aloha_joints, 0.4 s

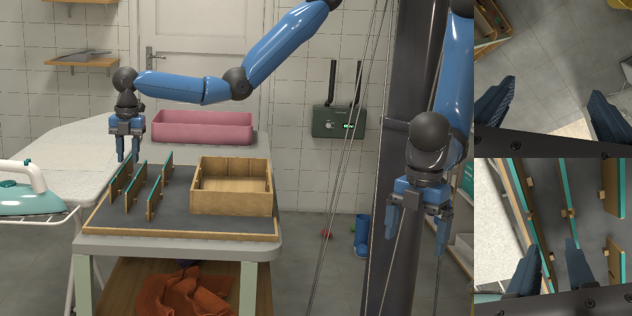R joints 32 38 61 0 -99 -70, 564 -516 113, 0 0 -100, -62 78 1, 32. L joints 15 14 101 0 -115 -15, 493 324 121, 0 0 -100, 0 100 0, 94. Torso joints 783. Base. Camera 1490 741 585, -71 -64 -29, -68 73 4
[0.258, 0.245, 1.762, 0.000, -2.008, -0.258, 1.00, 0.555, 0.659, 1.071, 0.000, -1.735, -1.227, 0.34, 0.783, 0.000, 0.000, 0.000]

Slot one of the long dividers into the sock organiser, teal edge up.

[0.258, 0.246, 1.762, 0.000, -2.008, -0.258, 1.00, 0.600, 0.719, 0.949, 0.006, -1.668, -1.318, 0.34, 0.783, 0.000, 0.000, 0.000]
